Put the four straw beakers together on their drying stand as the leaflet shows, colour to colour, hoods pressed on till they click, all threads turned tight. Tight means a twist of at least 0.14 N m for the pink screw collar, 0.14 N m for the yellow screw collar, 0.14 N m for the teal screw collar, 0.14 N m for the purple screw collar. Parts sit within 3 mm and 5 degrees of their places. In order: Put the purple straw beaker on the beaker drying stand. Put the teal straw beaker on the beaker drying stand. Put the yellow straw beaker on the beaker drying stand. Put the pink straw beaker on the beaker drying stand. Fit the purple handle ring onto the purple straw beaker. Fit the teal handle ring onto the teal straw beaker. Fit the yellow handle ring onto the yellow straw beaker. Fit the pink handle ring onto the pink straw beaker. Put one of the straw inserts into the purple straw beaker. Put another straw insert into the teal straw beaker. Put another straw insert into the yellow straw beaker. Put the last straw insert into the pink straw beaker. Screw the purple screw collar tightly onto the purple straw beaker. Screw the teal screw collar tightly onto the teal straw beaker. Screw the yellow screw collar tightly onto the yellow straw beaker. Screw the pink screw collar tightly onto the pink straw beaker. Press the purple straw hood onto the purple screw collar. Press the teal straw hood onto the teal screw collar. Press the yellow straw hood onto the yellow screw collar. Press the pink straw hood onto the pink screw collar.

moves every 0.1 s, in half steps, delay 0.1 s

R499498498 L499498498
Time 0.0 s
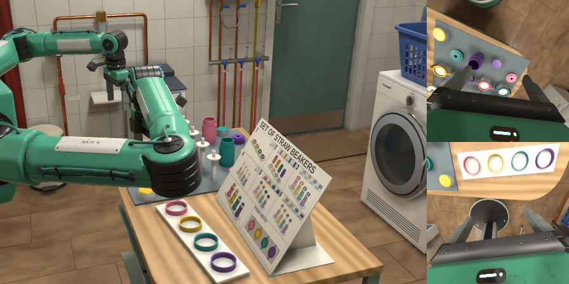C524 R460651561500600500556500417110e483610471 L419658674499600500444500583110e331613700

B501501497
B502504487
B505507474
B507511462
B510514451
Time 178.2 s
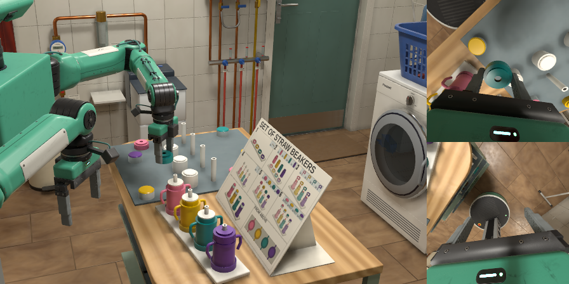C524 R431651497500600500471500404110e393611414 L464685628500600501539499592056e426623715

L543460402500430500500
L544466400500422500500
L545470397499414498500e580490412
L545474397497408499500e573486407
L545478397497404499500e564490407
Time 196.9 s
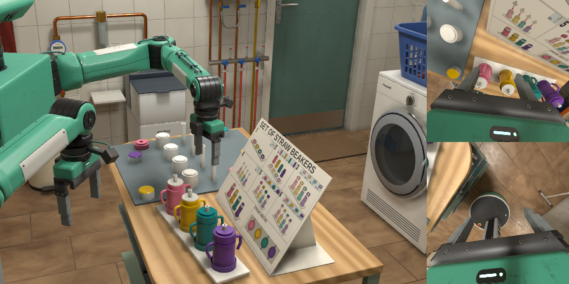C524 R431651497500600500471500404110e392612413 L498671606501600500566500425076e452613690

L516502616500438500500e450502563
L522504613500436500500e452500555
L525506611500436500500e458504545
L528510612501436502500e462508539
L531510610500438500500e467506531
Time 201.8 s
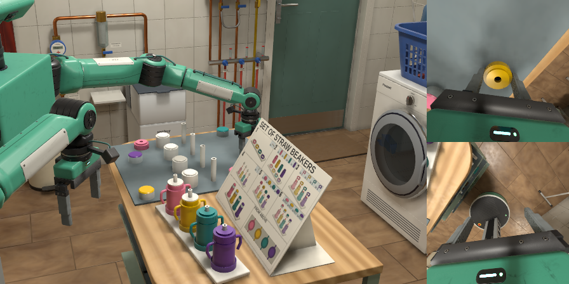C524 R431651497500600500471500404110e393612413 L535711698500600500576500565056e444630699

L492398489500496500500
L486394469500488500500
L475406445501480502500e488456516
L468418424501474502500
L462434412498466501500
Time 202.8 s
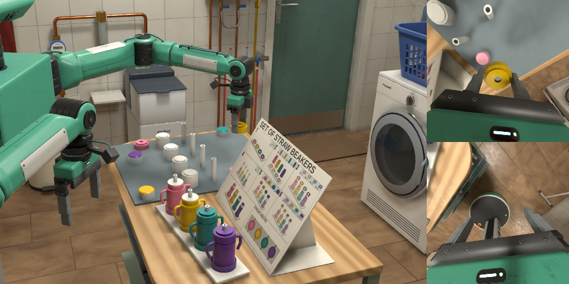C524 R431651498500600500471500404110e393611413 L522675665500600501534499594056e438614706

L456484392499432503500
L456482392498428501500
L455484390498426501500
L455488390498424501500
L456490392498424501500e536488461
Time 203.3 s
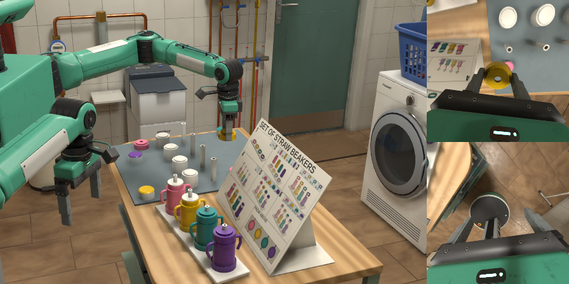C524 R431651497500600500471500404110e393612414 L512671640500600501479499598056e442612702

L457492394498426501500e535484459
L456494392498428501500
L456496392498432501500
L456494392498436501500
L456496392500440500500
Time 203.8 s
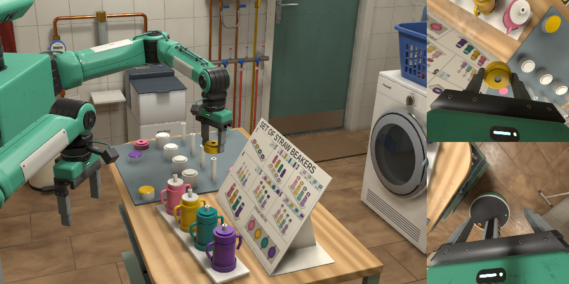C524 R431651497500600500471500404110e393612413 L500669609499600500421499561056e453609687

L456498392499448498500e540490431
L454502393499454498500e539488425
L459508402498460501500e536496427
L463516413498466501500e531506431
L473522437498476501500e522508448
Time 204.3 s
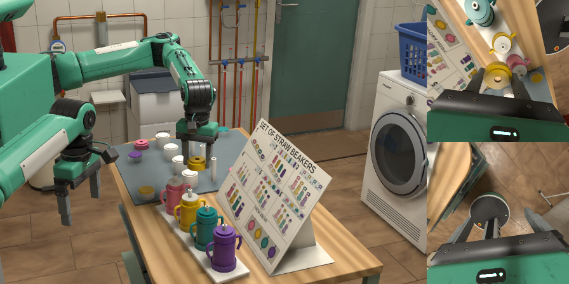C524 R431651497500600500471500404110e393611413 L490670584499600500403499525056e461607672

L484526466499486498500e513510466
L493520488499494498500e506512486
L496510497
hold
hold
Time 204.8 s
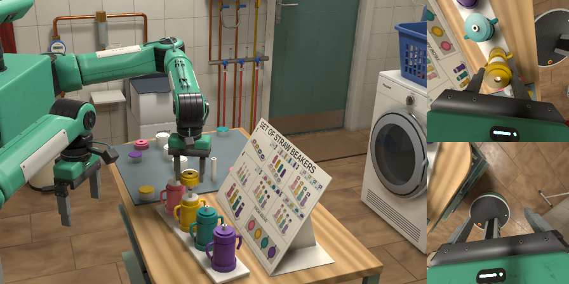C524 R431651497500600500471500404110e393612414 L486675574500600500401500513056e464609665

hold
hold
hold
L498498505
hold
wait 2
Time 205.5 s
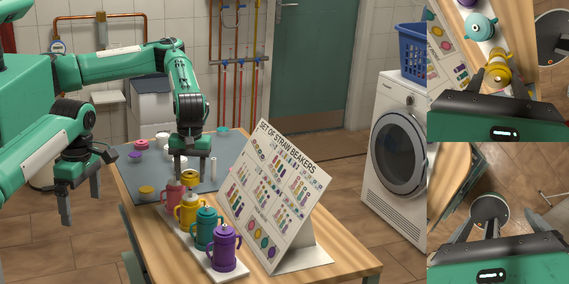C524 R431651497500600500471500404110e393612413 L486675575500600500401500513056e464609665

L496510502
L496524502
L498538501
L498544501
L498540501
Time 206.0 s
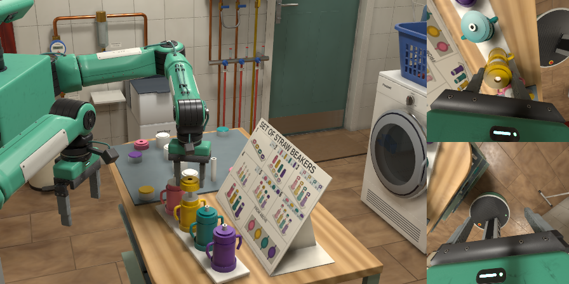C524 R431651497500600500471500404110e393612414 L486681574500600500401500513056e465611665

L498528501
L498520501
L497518504
L499514503
L499514503
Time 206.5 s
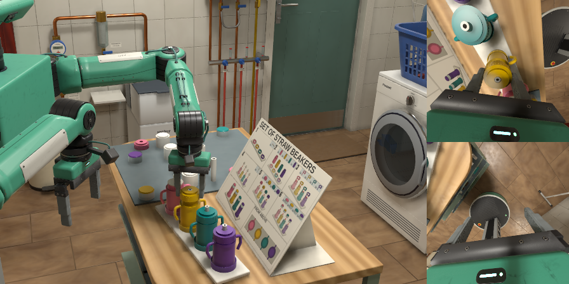C524 R431651497500600500471500404110e393612414 L486688574500600500401500513056e465616664

L498514501
L496512502
L496510502
hold
hold
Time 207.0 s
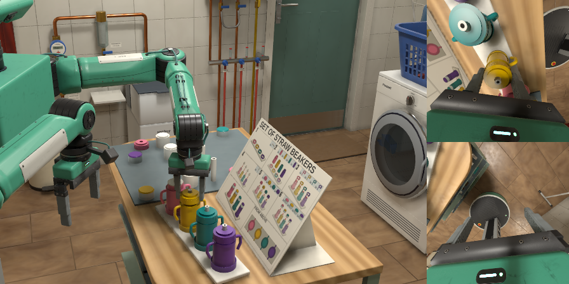C524 R431651497501600500471500404110e393612414 L486690574500600500401500513056e465617664

L499510503498516501500
L497510504500536500500e502502495
L497510504500562500500e501498497
L497510504500584500500e502502495
L497510504500602500500e502506495
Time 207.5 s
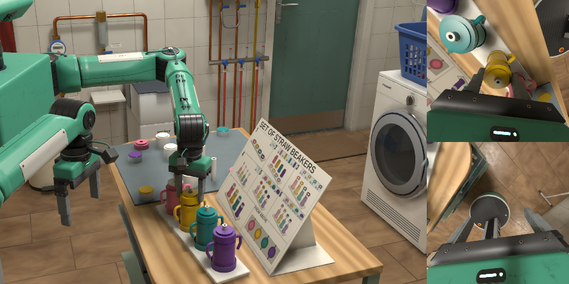C524 R431651497501600500471500404110e393611414 L486690574499600500414499551056e465617664

L497510504499610498500e500506500
L497510504499616498500e501506497
L497510504500618500500e502506495
L497510504500618500500e502506495
L497510504500616500500e501506497
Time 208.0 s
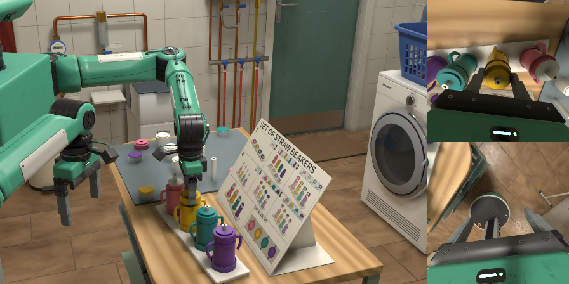C524 R431651497501600500471500404110e393611413 L486690575499600500488499599056e465616663

L497510504499616498500e501506497
L497510504500616500500e501506497
L497510504500616500500e501504497
L497510504500616500500e501504497
L497510504500616500500
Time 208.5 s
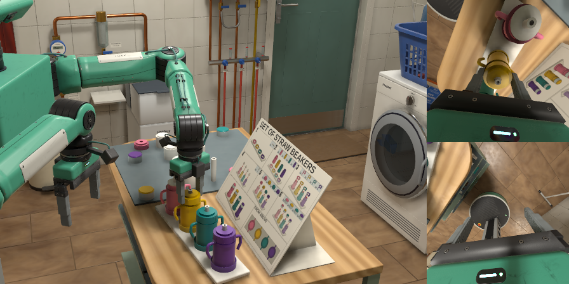C524 R431651497501600500471500404110e393612414 L486690575500600500579500562056e465616663

L499510503502616499500
L499510503502616499500e502506495
L499510503500618500500e502504495
L499510503499618498500e501504497
L499510503499618498500e501504497
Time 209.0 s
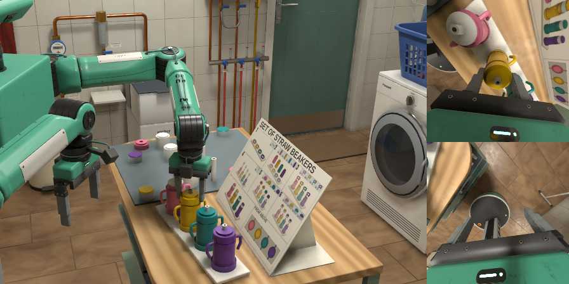C524 R431651497501600500471500404110e393612414 L487690575500600500593500464056e465616663

L498510501499616498500e501504497
L498510501501616497500e501504497
L498510501499616498500e500506500
L498510501499618498500e501508497
L496510502500616500500e501508497
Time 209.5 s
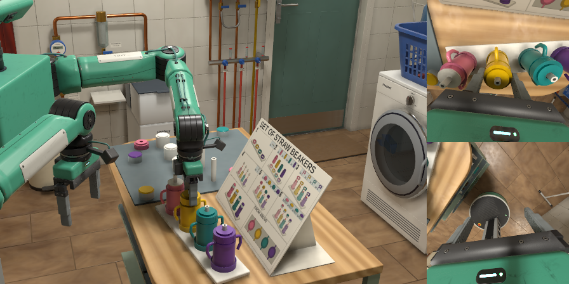C524 R431651497501600500471500404110e393612414 L487690575500600500516500401056e465615663

L496510502500616500500e501508502
L496510502500618500500e501508497
L496512502500614500500e501504497
L496510502500600500500
L496510502500582500500
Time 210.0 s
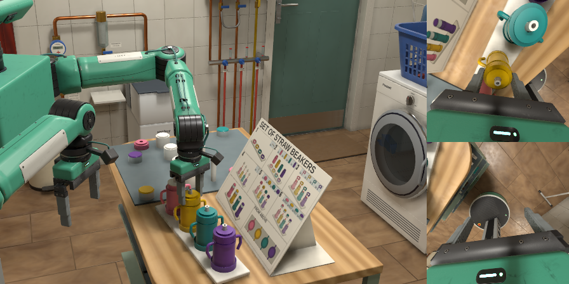C524 R431651497501600500471500404110e393612414 L487691574500600500425500434056e465616663

L496506502500548500500
L496502502
L497500504
hold
hold
L496500502500500500512
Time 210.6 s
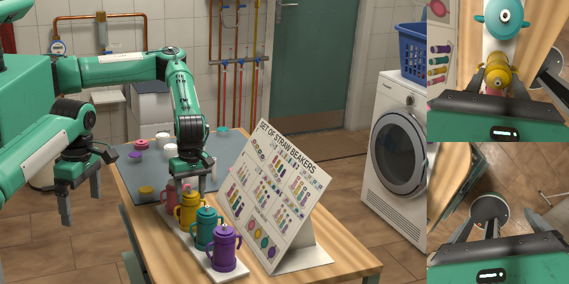C524 R431651497500600500471500404110e393612414 L487691574500600499409500458056e465616664

hold
hold
hold
L499498503500490500500
L499498503500474500500
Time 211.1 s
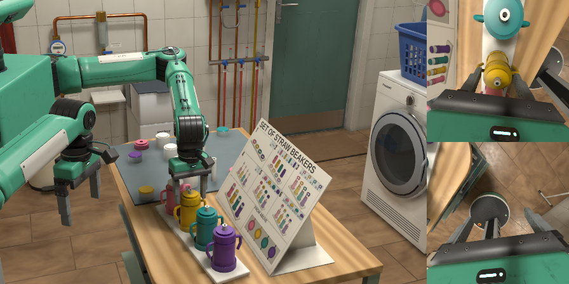C524 R431651497500600500471500404110e393612414 L486691574500600499409500458068e465616664

L499498503500450500500e502496495
L498496501500424500500
L498492501500402500500
L496490502500388500500e501498497
L499486503500382500500e500492500
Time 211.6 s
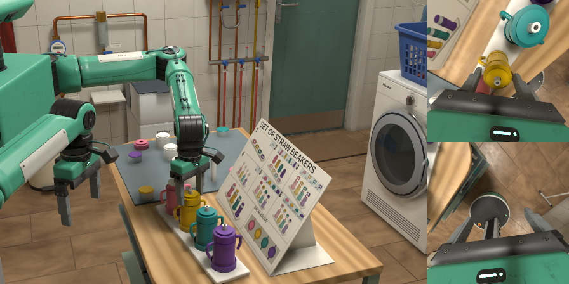C524 R431651497500600500471500404110e393612413 L486690574500600500451500413068e465615663

L499486503500380500500e500492500
L499488503500380500500e500496500
L499488503500378500500e499494503
L499490503499378498500e500496500
L498492501500380500500e501496497
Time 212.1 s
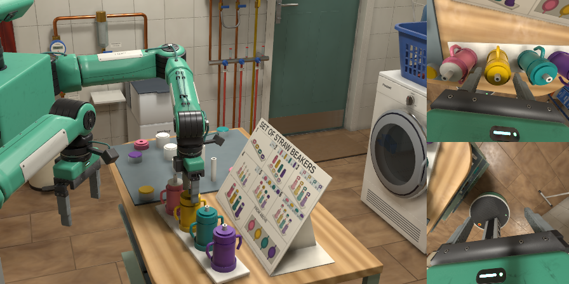C524 R431651497500600500471500404110e393611413 L487687575500600500554500416068e465613664

L496496502498378501500e500498500
L498498501498378501500
L499498503500380500500e501498497
L499498503500380500500
L496498502500380500500
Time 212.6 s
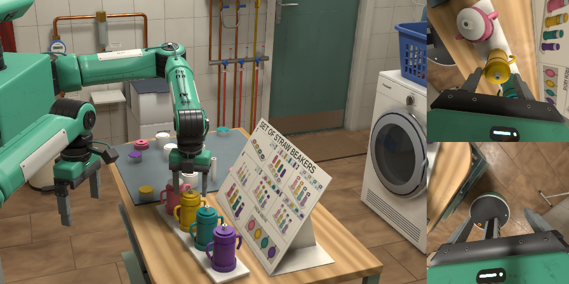C524 R431651497500600500471500404110e393612413 L487687575500600501600500508068e465612663

L496500502498378501500e500498500
L498500501498380501500
L499498503500378500500
L496498502500380500500e501498497
L496498502500380500500
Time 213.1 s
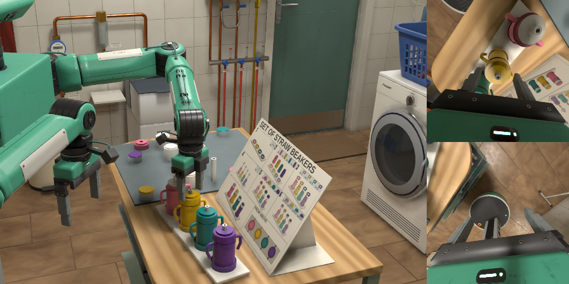C524 R431651497500600500471500404110e393611413 L487687575500600501538499592068e465612663

L498498501498388501500e501498497
L498498501498404501500
L499498503500432500500
L497500504500468500500
hold
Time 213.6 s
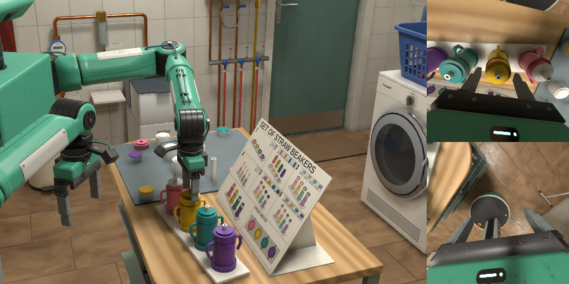C524 R431651497500600500471500404110e393611413 L487687575499600501459499591068e465612663

L498498501
hold
hold
L497498504500500500460
L497498504500500500460
L498498501500500500460
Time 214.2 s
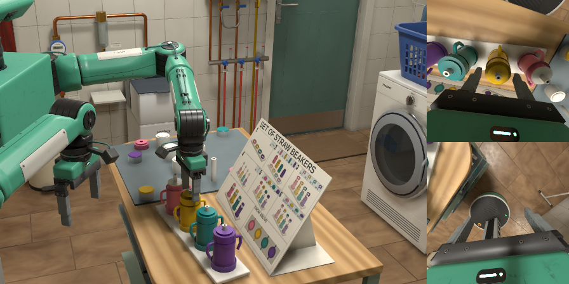C524 R431651497500600500471500404110e393611413 L486687575499600500458499591057e465612663

L498498501499500498490
L498500501499500498490
L499508503500500500490
L499518503
L496526502
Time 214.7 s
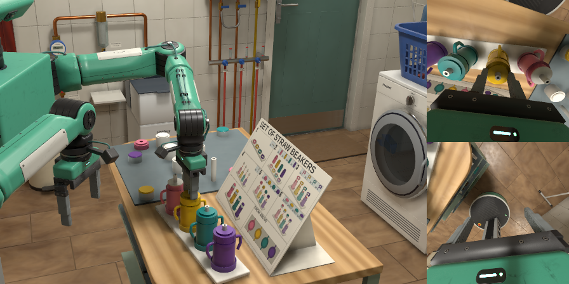C524 R431651497501600500471500404110e393611413 L487687575499600500458499591043e465612663

L497532504500504500500
L497532504500518500500e502510495
L497530504500536500500
L497530504500562500500
L497530504501586502500
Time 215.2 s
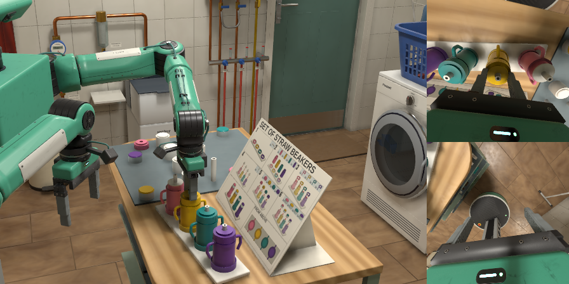C524 R431651497501600500471500404110e393612414 L487687575500600501475500597043e465612663

L497530504501606502500e503516496
L497530504501614502500e503514496
L497530504501620502500e502514499
L497530504500618500500e502514495
L497530504502620499500e502512495
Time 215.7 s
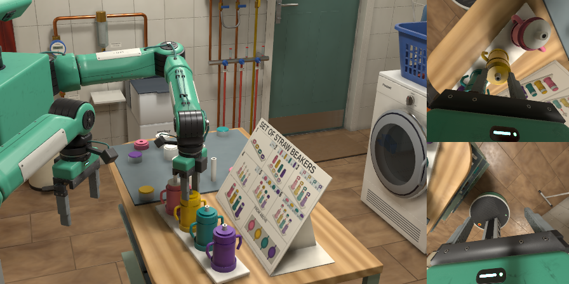C524 R431651497501600500471500404110e393612414 L487687574500600500565500576043e465612663

L497530504502622499500e502516499
L497530504502622499500e503518494
L497530504502620499500e503514496
L497530504502620499500e502516499
L499530503502620499500e501516502
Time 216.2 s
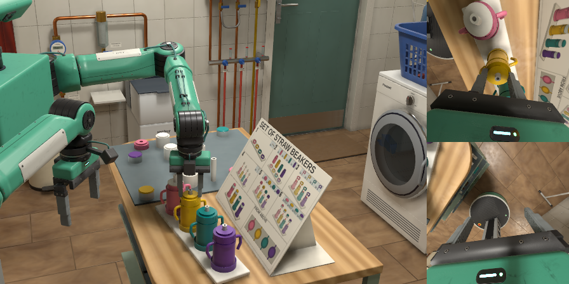C524 R431651497501600500471500404110e393612414 L486688574500600500600500490043e465612663

L499530503501620497500e501514497
L497530504501618497500e501516497
L497530504499604498500e500516504
L499530503500584500500e502516499
L496530502500558500500e501516502
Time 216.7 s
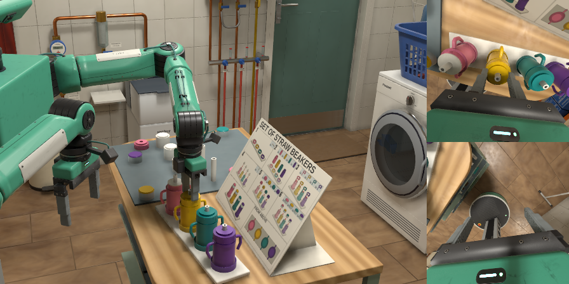C524 R431651497501600500471500404110e393612414 L486688575500600501544500410043e465613663

L496530502499536498500e500518504
L497530504498526501500e499516503
L497530504498524501500
L496530502498518501500
L496530502498512501500
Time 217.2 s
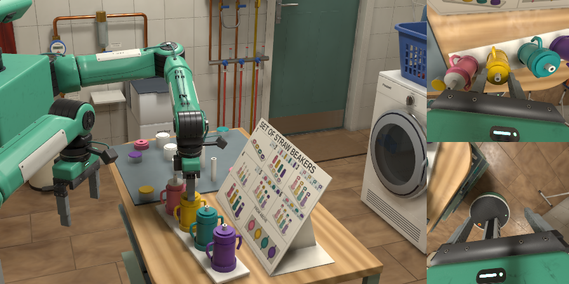C524 R431651497501600500471500404110e393612414 L487688575501600500509500400043e465613663

L496530502498508501500
L496530502498508501500
L496530502498510501500
L496530502498510501500
L496530502498510501500
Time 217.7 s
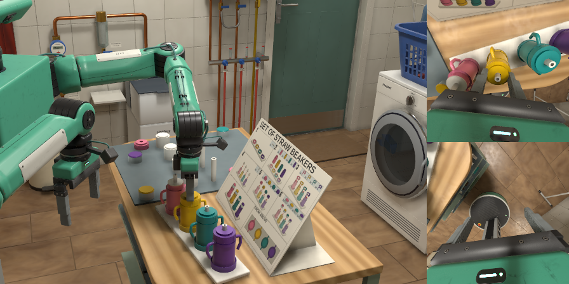C524 R431651497501600500471500404110e393612414 L487688575501600500502500400043e465613663

L496530502498508501500
L496530502498508501500
L496530502498510501500
L496530502498510501500
L501500502500498500500
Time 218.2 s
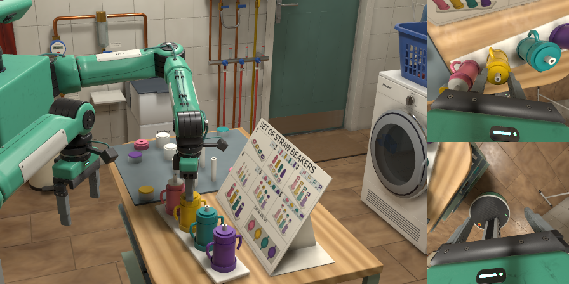C524 R431651497501600500471500404110e393612414 L487688575501600500496500400043e465613663

hold
hold
hold
hold
hold
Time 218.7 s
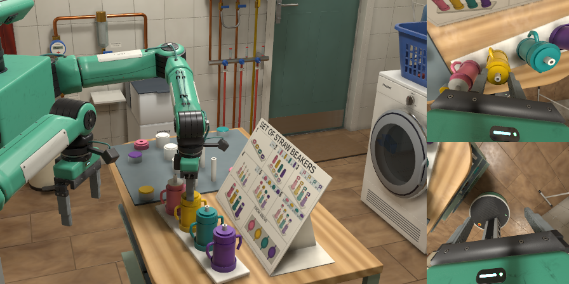C524 R431651497500600500471500404110e393612414 L487688575501600500497500400043e465613663

L498500501500500500533
hold
hold
hold
L497496504
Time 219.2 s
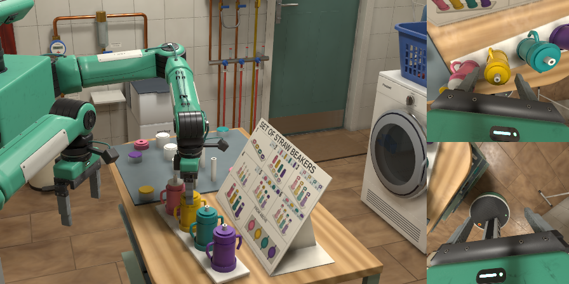C524 R431651497500600500471500404110e393612414 L487688574501600501497501400076e465613663

L497482504
L496464509500498500500
L489448526500490500500
L478442548497482499500
L469446573497474499500e465468571
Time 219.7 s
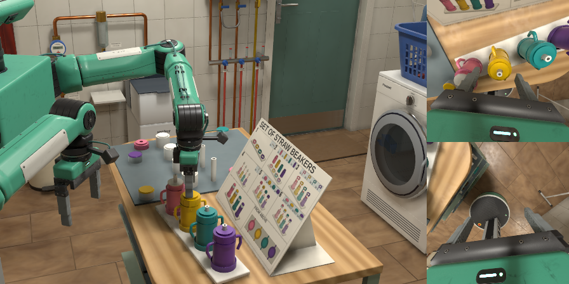C524 R431651497500600500471500404110e393612414 L486680578501600501501501400076e463608669

L462462590500468500500
L459478601500460500500
L457490602501456502500
L457500607501450502500e435502591
L458504604500446500500e428502590
